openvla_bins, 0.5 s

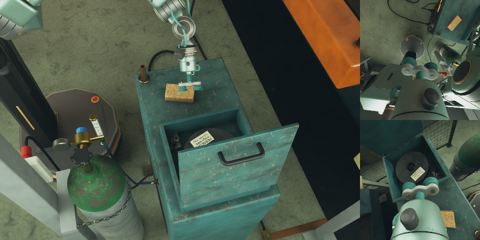R 33 -95 1075, 10 96 27, -100 9 4, 40. L -246 -578 962, -1 51 86, 26 83 -49, 40. Camera 1095, 1 -51 -86

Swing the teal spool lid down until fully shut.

144 163 57 58 127 116 255 128 128 128 128 128 128 255
